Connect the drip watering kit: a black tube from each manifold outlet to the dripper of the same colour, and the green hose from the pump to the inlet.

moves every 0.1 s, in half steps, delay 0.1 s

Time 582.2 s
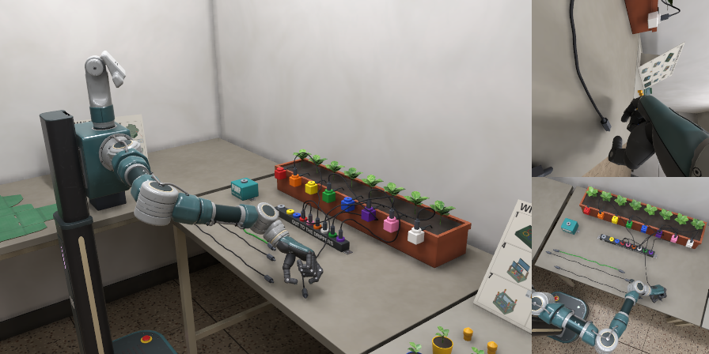C521 R516702564501574433600499502016t517525607i517569608m507544574r490540566l479539560e422633562

R505528504500498503500
R503530505500498503500
R501528504
R500520503
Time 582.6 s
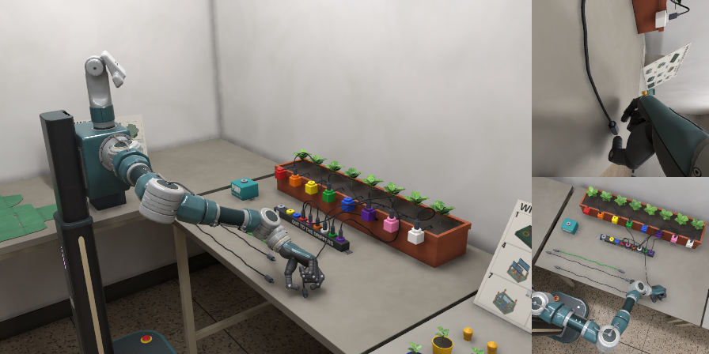C521 R517707564501574433600502503016t517525607i517569608m507544574r490540566l479539560e425632563

R497514500
R498508501
hold
hold
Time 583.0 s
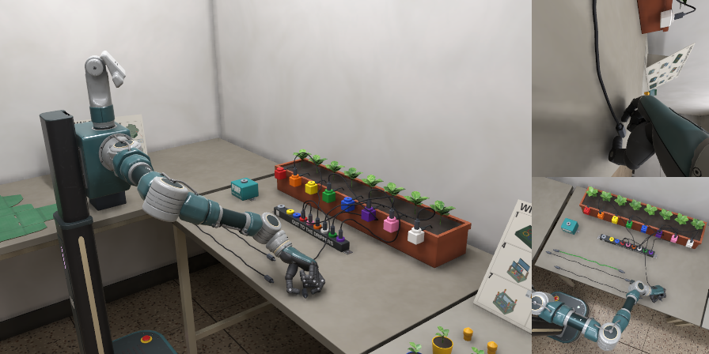C521 R517710564501574433600501503016t517525606i517569608m507544574r490540566l479539560e427632564

R499502498t500503500i500497500
R499502496t501505500i501495500
hold
Ri501495500
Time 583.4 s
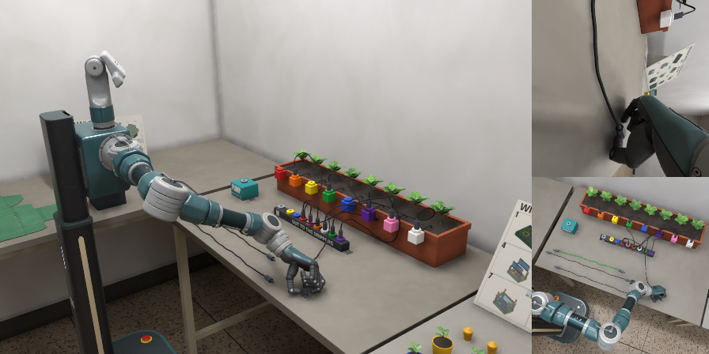C521 R518710564501574433600501503012t517528606i517566607m507544574r490540566l479539560e427632564

Ri500496500
Rt500502500i500496500
Rt500502500i500496501
Rt500503500i500496501
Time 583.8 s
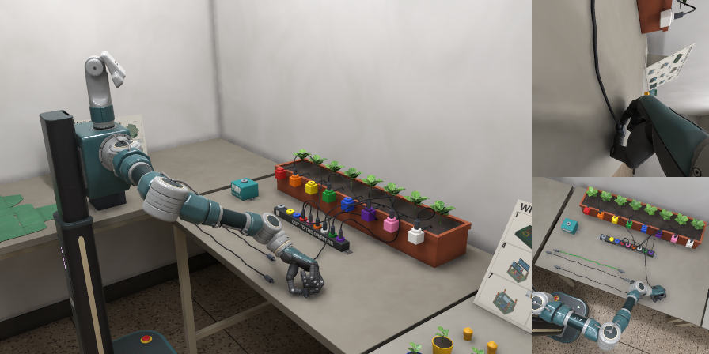C521 R518710564501574433600501503007t517530606i518562607m507544574r490540566l479539560e427632564

Rt500503500i500496501
Rt501500500i500499500
Rt501509495i502491495m500500498r500500499l500501499
Rt503519489i504482488m500500497r500500497l500500497
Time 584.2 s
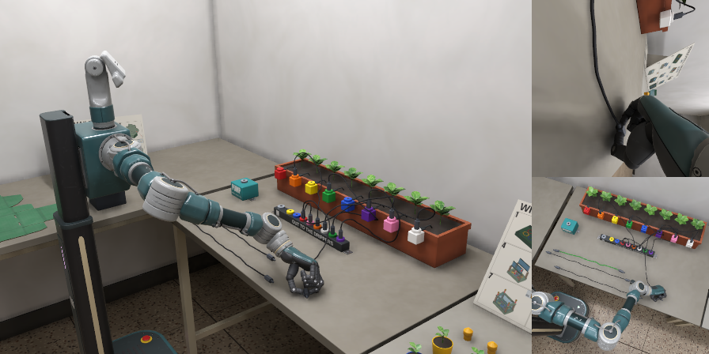C521 R518710564501574433600501503005t517532606i518560608m507544574r490540566l479539559e427632564

Rt504525484i506477483m500500497l501500497
R496500501i505478484m500500497r500500497l501500497
R496492501t503524485i505477484m500500497r500500497l501501497
R497482500m500500497
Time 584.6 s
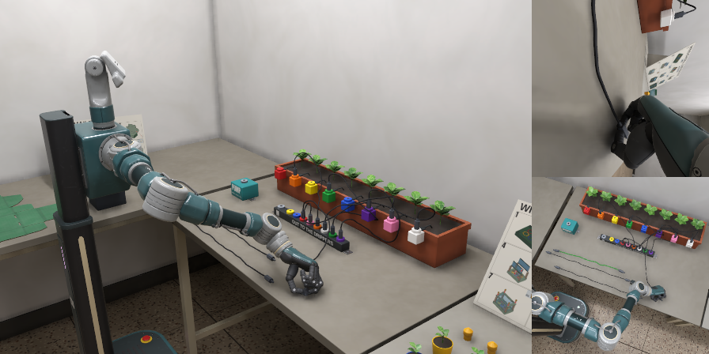C521 R518710563501574433600502503001t519535605i518558606m507544571r490540562l479539556e427632564

R497466500t502522486i505478485m500500497r500500497l500500498
R498458501t501518489i504481488m500500497r500501497l500500498
R497470502t500514492i503485491m500500497l500500498
Rt499509495i502488494m500500497r500501497l500501498
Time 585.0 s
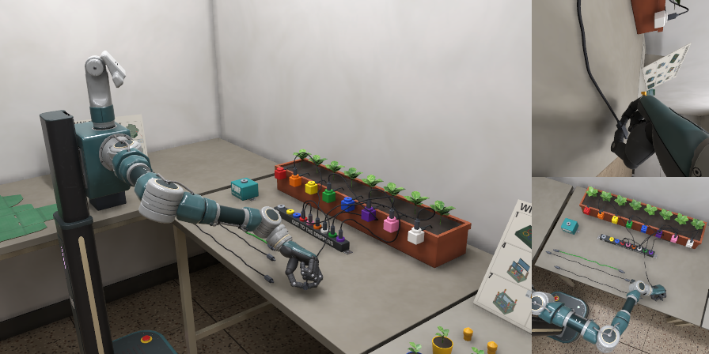C521 R518704563501574433600502503000t519536605i518558607m507544567r490540559l479540553e425632563

Rm500500497l500501498
Rr500501498
R497498500
R496488505m500501499r499502499l500501499
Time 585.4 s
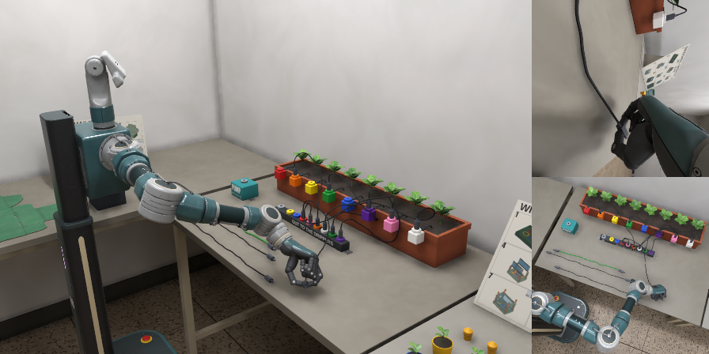C521 R518704563501574433600502503001t518535606i518558607m507544563r490541556l478541551e424632563

R496474515503502500500
R494458533507506500500
R493448549514510500500
R492440569522514499500
